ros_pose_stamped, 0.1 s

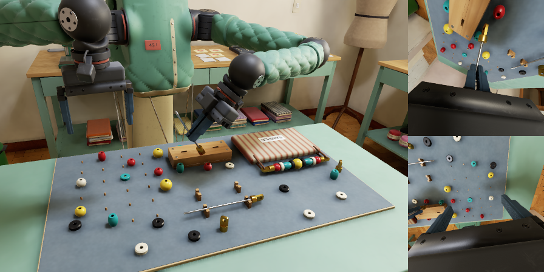R 813 -357 219, 0 0 -100, 0 -100 0, 110. L 798 -137 138, -10 -62 -77, 97 12 -22, 4. Camera 1409 -410 500, -79 39 -48, 43 90 4
right_pose: {position: {x: 0.8129, y: -0.3570, z: 0.2194}, orientation: {x: -1.000, y: 0.000, z: 0.001, w: 0.000}}
right_gripper: {position: 0.1100}
left_pose: {position: {x: 0.7982, y: -0.1375, z: 0.1382}, orientation: {x: 0.596, y: 0.729, z: -0.291, w: 0.168}}
left_gripper: {position: 0.0040}

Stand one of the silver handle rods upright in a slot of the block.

right_pose: {position: {x: 0.8129, y: -0.3572, z: 0.2193}, orientation: {x: -1.000, y: 0.000, z: 0.000, w: 0.000}}
left_pose: {position: {x: 0.7754, y: -0.1415, z: 0.1397}, orientation: {x: 0.559, y: 0.720, z: -0.361, w: 0.196}}
left_gripper: {position: 0.0000}
